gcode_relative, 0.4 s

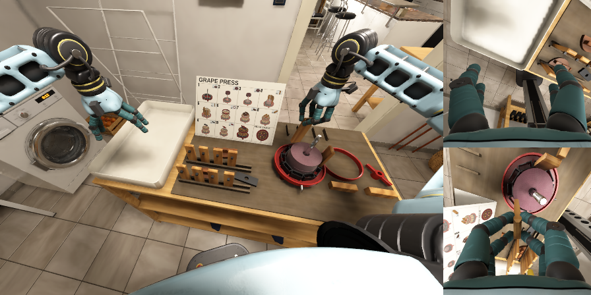R 436 -414 1113, 0 1 -100, -100 9 0, 6, tips 19 -11 131, 19 12 131, -19 11 131, -19 -12 130. L 529 202 1129, 0 0 -100, 0 -100 0, 112, tips 19 66 131, 19 -66 131, -19 -66 131, -19 66 131. Base. Camera 127 -20 1461, 60 -15 -79, -25 -97 0

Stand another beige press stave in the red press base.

T1 G91 G1 X-19.1 Y-73.6 Z-5.3 A0.1 B-0.1 C-43.6 S0.0
T2 G91 G1 X-0.1 Y-0.3 Z0.1
